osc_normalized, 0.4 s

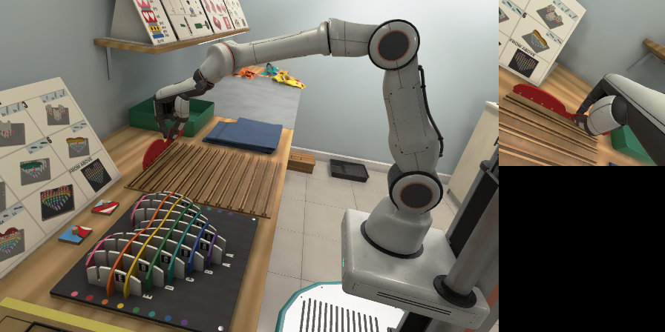R 768 -31 920, 8 0 -100, 100 -2 8, 0, tips 21 57 176, 23 77 177, 9 62 93, -14 58 82, -31 59 74. Base. Camera 344 783 1302, 17 -87 -46, -96 -25 12

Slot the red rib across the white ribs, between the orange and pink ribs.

[-0.123, 0.378, 0.303, 0.000, 0.000, 0.000, 1.00, 0.000, 0.000, 0.000, 0.000, 0.000, 0.000, 0.001, 0.016, -0.013, 0.000, 0.008, 0.000, -0.003, 0.004, -0.007, 0.000, 0.000, 0.000]
